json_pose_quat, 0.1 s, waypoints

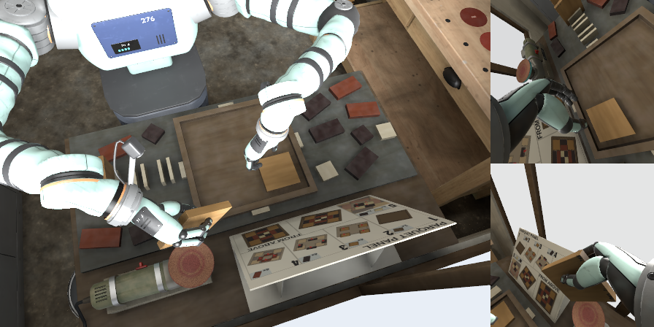R 631 28 334, -14 66 -74, 97 23 2, 9, tips 13 29 105, 20 51 105, 6 50 105. L 489 211 179, -4 41 -91, -28 87 40, 37, tips 13 -14 104, 20 -64 106, 5 -65 105. Base. Camera 779 40 861, -38 16 -91, 32 95 3
{"right": {"position": [0.631, 0.028, 0.334], "rotation": [0.278, -0.575, -0.734, -0.234], "gripper": 0.009, "thumb": [0.013, 0.029, 0.105], "index": [0.020, 0.051, 0.105], "middle": [0.006, 0.050, 0.105]}, "left": {"position": [0.489, 0.211, 0.179], "rotation": [0.010, -0.142, 0.967, 0.211], "gripper": 0.037, "thumb": [0.013, -0.014, 0.104], "index": [0.020, -0.064, 0.106], "middle": [0.005, -0.065, 0.105]}, "base": [0.000, 0.000, 0.000]}

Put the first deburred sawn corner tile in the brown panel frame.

{"right": {"position": [0.609, 0.055, 0.391], "rotation": [0.536, -0.533, -0.584, -0.296], "gripper": 0.000, "thumb": [0.014, 0.046, 0.099], "index": [0.018, 0.044, 0.102], "middle": [0.005, 0.042, 0.101]}, "left": {"position": [0.497, 0.209, 0.241], "rotation": [-0.024, -0.393, 0.919, -0.018], "index": [0.020, -0.063, 0.106]}, "base": [0.001, 0.000, 0.000]}
